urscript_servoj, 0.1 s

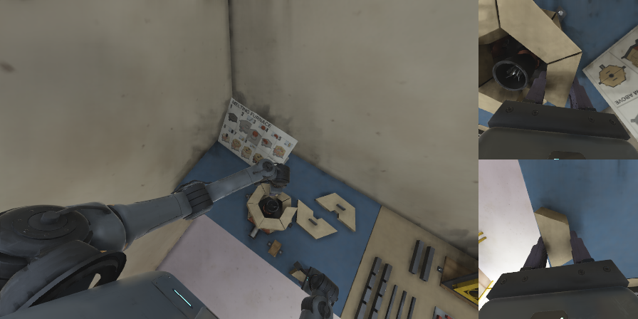R joints -21 -3 10 89 -3 -68 80, 262 -292 48, 0 0 -100, 100 4 0, 45. L joints 28 -3 -29 49 -37 -72 3, 502 42 131, 0 0 -100, 86 50 0, 45. Torso joints 728. Base. Camera 209 35 1018, 34 24 -91, 58 -81 0
servoj([-0.3707, -0.0484, 0.1740, 1.5541, -0.0474, -1.1847, 1.3942]) # right
rq_move(134) # right
servoj([0.4908, -0.0536, -0.5088, 0.8536, -0.6396, -1.2491, 0.0487]) # left
rq_move(134) # left
set_torso([0.728])
set_base([0.000, 0.000, 0.0000])

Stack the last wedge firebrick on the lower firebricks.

servoj([-0.3753, -0.0479, 0.1697, 1.5761, -0.0483, -1.2021, 1.3909]) # right
rq_move(167) # right
servoj([0.4951, -0.0562, -0.5123, 0.8436, -0.6344, -1.2436, 0.0463]) # left
rq_move(101) # left
set_base([0.000, 0.000, -0.0003])
